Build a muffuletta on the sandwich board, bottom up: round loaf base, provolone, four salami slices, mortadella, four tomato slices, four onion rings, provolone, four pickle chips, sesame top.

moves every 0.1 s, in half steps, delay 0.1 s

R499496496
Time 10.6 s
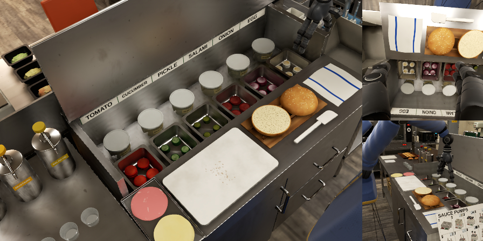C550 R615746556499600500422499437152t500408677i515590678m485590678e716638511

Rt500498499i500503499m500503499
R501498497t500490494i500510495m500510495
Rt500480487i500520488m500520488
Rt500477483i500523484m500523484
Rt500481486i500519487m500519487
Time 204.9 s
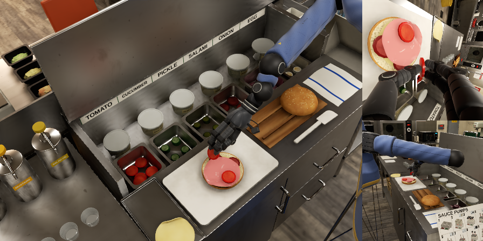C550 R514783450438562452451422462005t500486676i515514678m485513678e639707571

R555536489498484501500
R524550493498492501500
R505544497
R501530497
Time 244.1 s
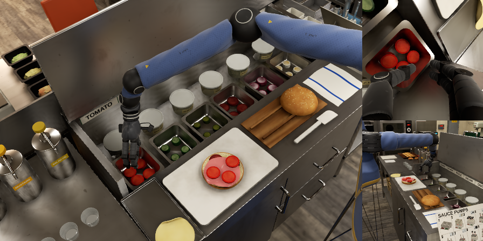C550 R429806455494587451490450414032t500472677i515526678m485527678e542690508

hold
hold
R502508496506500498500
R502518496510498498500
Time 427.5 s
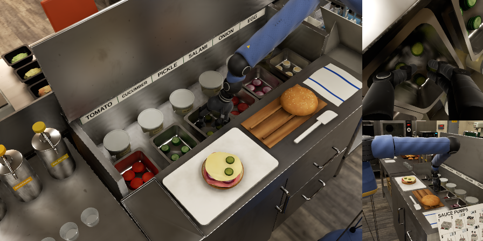C550 R506827518463593504408462509024t500475677i515522678m485522678e619689561

R501442497500498500500t500498500i500502500m500503500
R502462499499488498500e505478504
R499484503499478496500t500496500i500504500m500504500
R500496500501474494500t500497500i500504500m500503500
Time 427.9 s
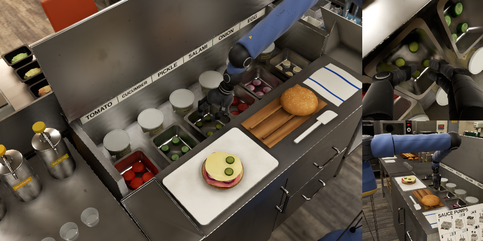C550 R507818518463593501407463503027t500474677i515524678m485524678e621681562

R498494501501472494500t500496500i500504500m500504500
R500494500499472496500t500496500i500504500m500504500
R502496499499472496500t500496500i500504500m500504500e494490495
R503496501501474494500t500496500i500505500m500504500
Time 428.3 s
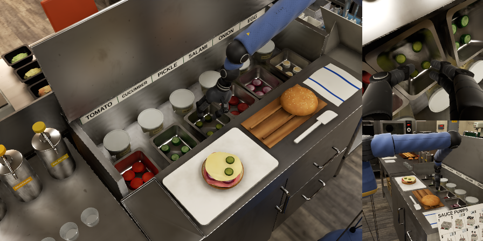C550 R507817518467594494407467484037t500469677i515529678m485529678e621679562

R500494500501474494500t500496500m500504500
R501494502501472494500t500496500i500505500m500505500
R499496503502472496500t500496500
R500496500502472496500t500495500i500505500m500505500
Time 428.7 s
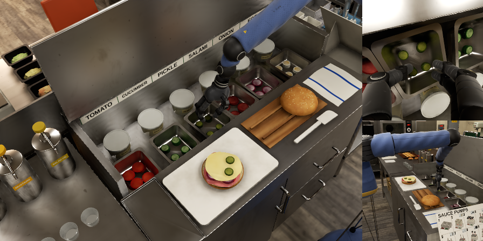C550 R507817519472595489411470464047t500465677i515534678m485534678e619676560

R499496498502474496500
R500494500502474496500t500495500i500505500m500505500e485506489
R501494502504472495500e486516490
R501496502504472495500t500495500i500505500m500505500
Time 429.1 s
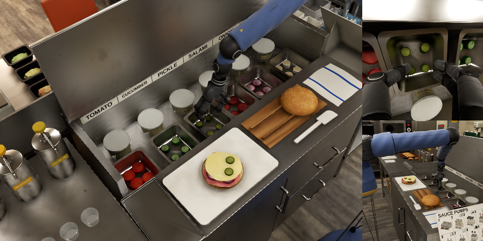C550 R507816519478596485420473446058t500459677i515539678m485539678e617675558

R502496499502474496500
R499494498502474496500t500495500i500505500m500505500e484506487
R500494500504472495500e486518490
R502496499504472495500t500495500i500505500m500505500
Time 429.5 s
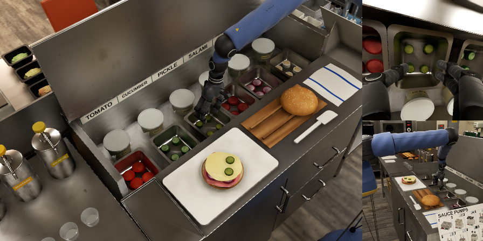C550 R507816520484597483432477430068t500454677i515544678m485544678e614675556

R500496500505474497500
R500494500505474497500t500495500i500506500m500506500e481502484
R499494498503474498500i500504500m500504500e483514485
R500496500503472498500t500495500i500506500m500506500
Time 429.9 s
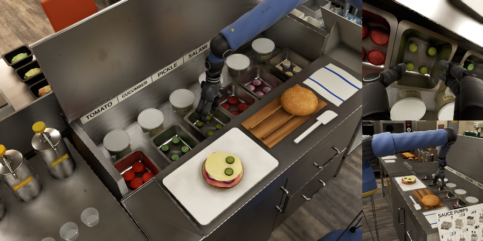C550 R507816521490598484447481417078t500449677i515550678m485549678e611675553

R500494500505472497500i500504500m500504500
R500494500506474498500t500495500i500505500m500505500
R501494497506474498500t500496500e480508482
R502496499506472498500t500494500i500505500m500505500
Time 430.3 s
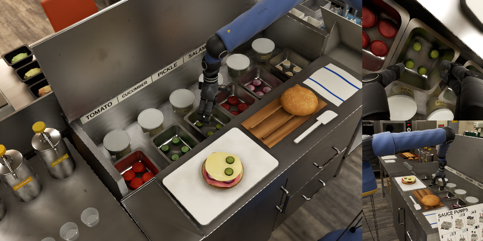C550 R507815521494599485466484407089t500444677i515555678m485555678e608674550

R500496500503472498500t500496500e480512482
R501496502503474498500t500495500i500506500m500506500
R501496497504476499500i500504500m500504500e484510484
R501496497504480499500t500496500i500504500m500504500
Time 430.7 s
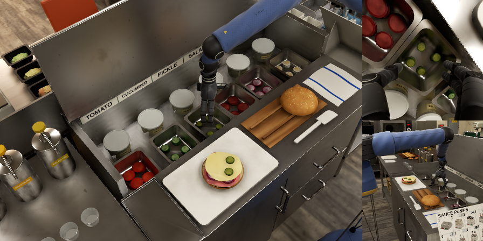C550 R507815522498599487485487402100t500438677i515560678m485560678e605674547

R502496499504484499500
R502494499
hold
hold
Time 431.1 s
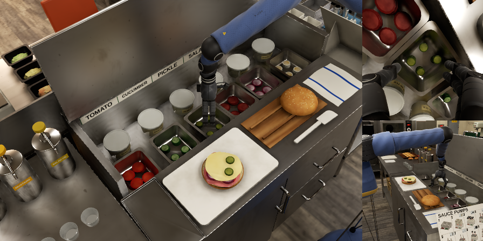C550 R507815522499599489495489401105t500435677i515563678m485563678e604673545

hold
R498508497
R495522493
R494534492e489548495
R494540492498498501500e494562499
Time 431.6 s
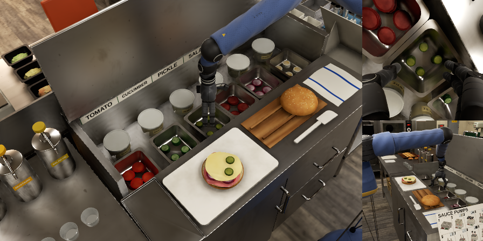C550 R506817521499599489494489401105t500435677i515563678m485563678e603675545

R498542497e495554496
R502540503500500500500e493544493
R501526502
R500520500
